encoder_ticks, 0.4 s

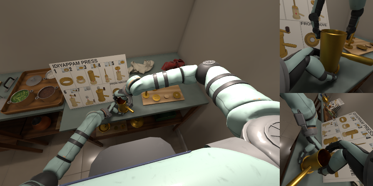R joints 65 35 -84 102 58 -52 52, 411 18 109, 0 -1 -100, 57 82 -1, 49, tips 6 8 104, 21 70 106, 6 70 105. L joints 9 19 -34 88 63 -34 31, 406 21 16, -9 -76 -64, -99 12 -1, 58, tips 13 -6 104, 22 -74 106, 6 -80 105. Torso joints 363. Base. Head -13 54. Camera 76 -16 663, 55 -13 -83, -22 -98 1
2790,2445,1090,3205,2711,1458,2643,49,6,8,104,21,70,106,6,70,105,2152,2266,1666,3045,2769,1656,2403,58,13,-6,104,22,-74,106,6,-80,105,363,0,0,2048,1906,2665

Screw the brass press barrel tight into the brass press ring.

2710,2377,1160,3244,2607,1125,3092,35,18,20,103,20,64,105,6,64,104,2151,2262,1668,3039,2763,1656,2407,43,15,-35,99,18,-63,105,5,-62,103,363,0,0,2048,1905,2665
